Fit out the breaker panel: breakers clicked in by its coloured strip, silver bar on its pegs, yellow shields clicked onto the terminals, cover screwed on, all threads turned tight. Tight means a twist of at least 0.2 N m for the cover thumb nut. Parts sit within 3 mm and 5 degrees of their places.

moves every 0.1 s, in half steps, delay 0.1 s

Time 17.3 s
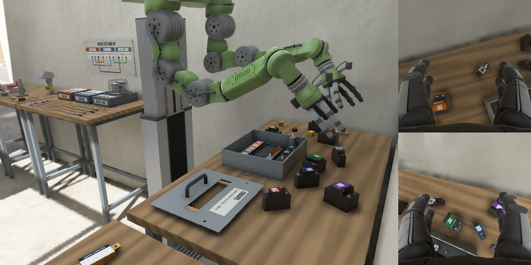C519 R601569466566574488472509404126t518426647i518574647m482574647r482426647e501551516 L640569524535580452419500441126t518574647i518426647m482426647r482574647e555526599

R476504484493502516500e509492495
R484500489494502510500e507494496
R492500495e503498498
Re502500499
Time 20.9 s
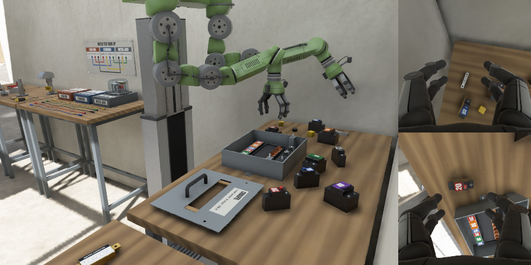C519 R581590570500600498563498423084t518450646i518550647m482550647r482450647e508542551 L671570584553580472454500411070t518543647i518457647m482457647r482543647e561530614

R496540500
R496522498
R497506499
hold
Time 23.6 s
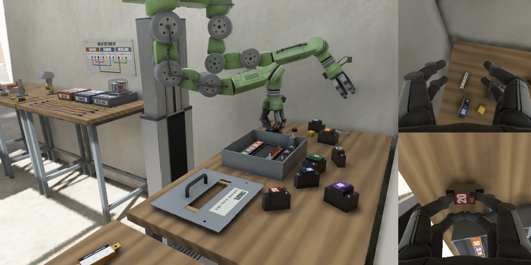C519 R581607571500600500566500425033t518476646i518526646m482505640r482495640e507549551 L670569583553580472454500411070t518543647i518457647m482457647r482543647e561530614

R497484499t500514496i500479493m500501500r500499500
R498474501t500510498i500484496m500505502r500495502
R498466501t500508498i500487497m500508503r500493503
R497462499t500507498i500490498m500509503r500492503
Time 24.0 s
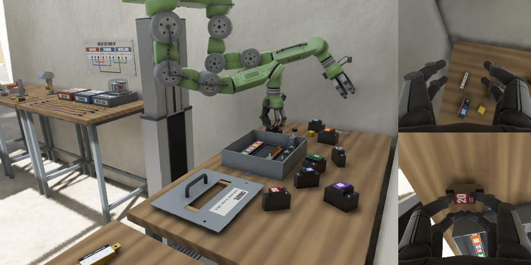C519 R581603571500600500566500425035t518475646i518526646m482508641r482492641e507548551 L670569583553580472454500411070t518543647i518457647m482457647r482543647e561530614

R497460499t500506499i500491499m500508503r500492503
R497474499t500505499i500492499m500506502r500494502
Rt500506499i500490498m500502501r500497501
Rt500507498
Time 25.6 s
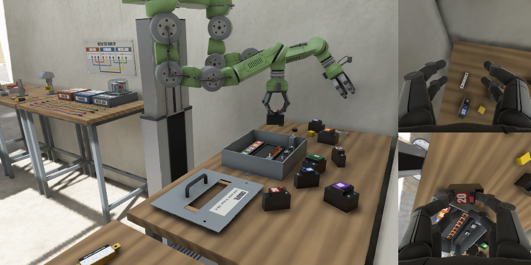C519 R583584563500600499600500498035t518475647i518526647m482515644r482486644e510543549 L670569583553580472454500411070t518543647i518457647m482457647r482543647e561529614

R499486475500434500500t500504499i500494498m500504501r500495501e500486488
R499488475497434499500t500506499i500492498m500501500r500499500e504496491
R500488477497432499500t500509498i500487497m500495499r500505499e502494492
R499492479500432500500t500513496i500482494m500490496r500511496
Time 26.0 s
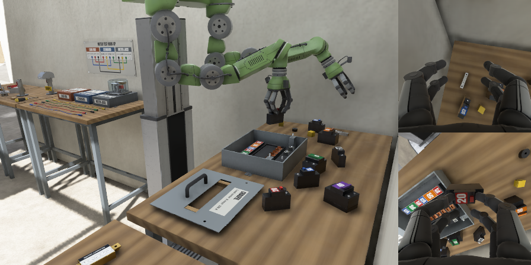C519 R584581557501600498588500548036t518475647i518527647m482519645r482481645e510541547 L670569583553580472454500411070t518543647i518457647m482457647r482543647e561529614

R499492479500432500500t500512496i500483495m500492497r500508497
R498492480500432500500t500509497i500486496m500498499r500502499
R496492481500432500500t500507498i500489497m500504502r500495502
R495494480498434501500t500506499i500491498m500507503r500493503
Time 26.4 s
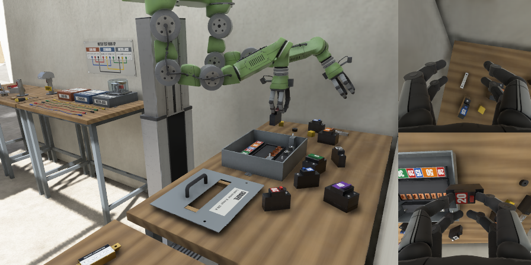C519 R584580553502600499553500585035t518475647i518526647m482511642r482489642e510542545 L670569583553580472454500411070t518543647i518457647m482457647r482543647e561529614

R495496480498434501500t500505498i500493498m500507502r500493502
R493496481500432500500
R491498480500432500500t500505499i500494499m500504501r500496501
R488498479500434500500t500507498i500489497m500498499r500502499
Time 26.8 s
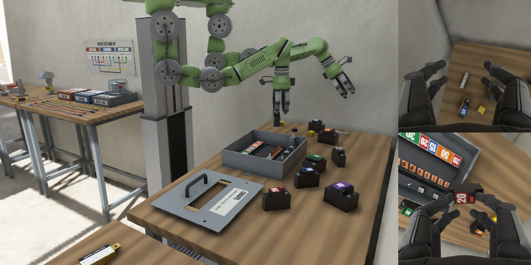C519 R584579549502600500504500600036t518475647i518527647m482518645r482482645e510544543 L670569583553580472454500411070t518543647i518457647m482457647r482543647e561529614

R487500478500434500500t500512497i500483495m500491497r500509497
R486500476500432500500t500516495i500477493m500485495r500515495
R485502474498432501500t500515495i500479493m500489496r500511496
R483508475498434501500t500512496i500482495m500497499r500503499
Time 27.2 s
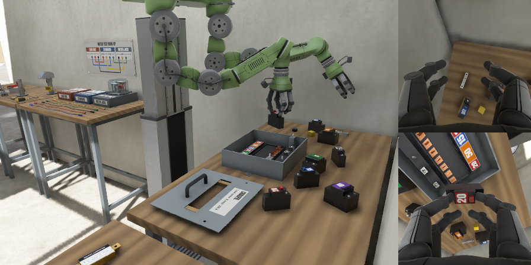C519 R581580544502600501455500589035t518476647i518526647m482512643r482488643e509546541 L670569583553580472454500411070t518543647i518457647m482457647r482543647e561529614

R484518477500442500500t500509497i500486496m500505502r500495502
R487530482500452500500t500507498i500489497m500508503r500492503
R492546491500472500500t500506498i500491498m500509503r500491503
R495558496t500505499i500493499m500508503r500492503
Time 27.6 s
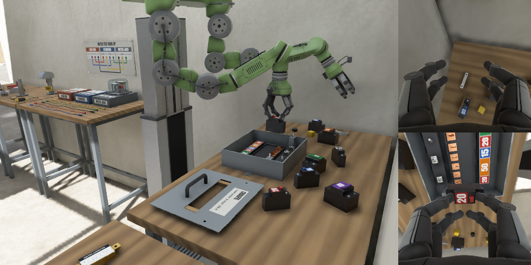C519 R579584539501600501421500561035t518475647i518526647m482511643r482489643e506550539 L670569583553580472454500411070t518543647i518457647m482457647r482543647e561529614

R497554499
R497538499t500508498i500488497m500499500r500501500
R496518500m500496499r500504499
R496504500m500497499r500503499
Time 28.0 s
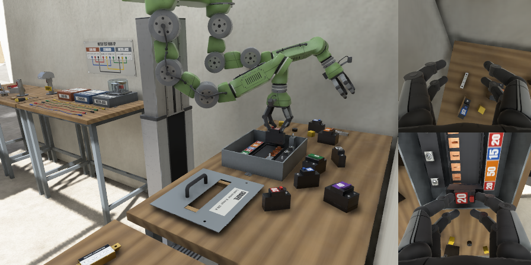C519 R579595539501600501419500558036t518475647i518527647m482518646r482482646e505558539 L671569583553580472454500411070t518543647i518457647m482457647r482543647e561529614

Rt500507498i500490497m500500499r500500499
Rt500506498i500491498m500503500r500497500
R497498499499500498500t500505499i500493499m500504501r500496501
R494500501499498498500t500506498i500492498m500502501r500498501
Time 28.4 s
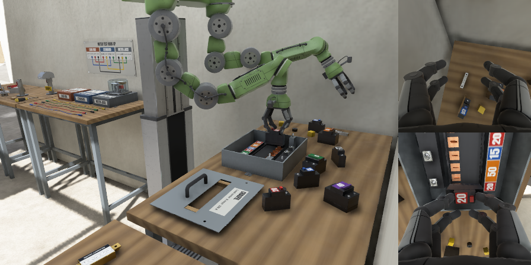C519 R578596539501600502419500558036t518475647i518526647m482516644r482484644e505559539 L670569583553580472454500411070t518543647i518457647m482457647r482543647e561529614

R490502503500496496500t500509497i500487496m500496499r500504499
R492504502t500510497i500485496m500493498r500507498
R495504499t500510497m500494498e497496499 Le502502499
R497510499m500498499r500502499
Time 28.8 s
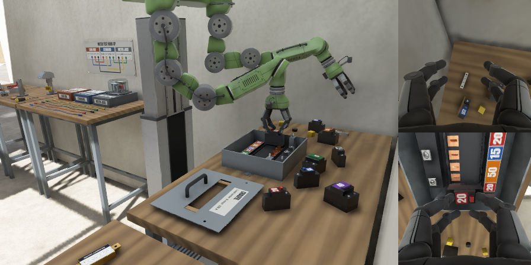C519 R578597539503600501418502557035t518475647i518526647m482515644r482485644e503561539 L670569583553580472454500411070t518543647i518457647m482457647r482543647e561529614

R497516499t500508498i500488497m500502501r500498501
Rt500507498i500490497m500504501r500496501
Rt500506499i500491498m500505502r500495502
R497498499t500505499i500492498m500505501r500495501
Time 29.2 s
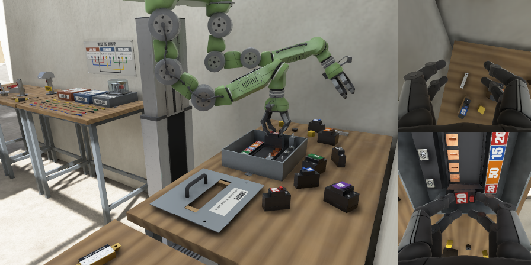C519 R578600539503600501418502557035t518475647i518527647m482514644r482486644e502561539 L670569583553580472454500411070t518543647i518457647m482457647r482543647e561529614

Rt500506499i500491498m500502501r500498501
Rr500499500
R497506499t500508497i500489497m500498499r500502499
R497514499i500490497
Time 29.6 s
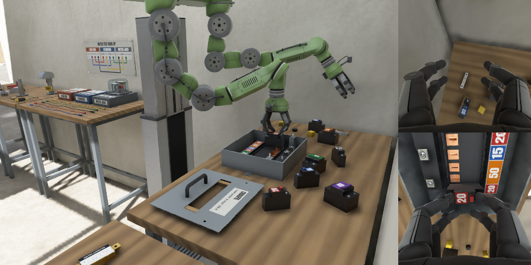C519 R578600539503600501418502557036t518475647i518527647m482518645r482482645e502561539 L670569583553580472454500411070t518543647i518457647m482457647r482543647e561529614

R497516499t500506498i500491498m500500499r500501500
R496522500t500508498i500488497m500497499r500503499
R496526500t500512497i500480495m500492497r500509497
R496530500t500518494i500473492m500484494r500516493
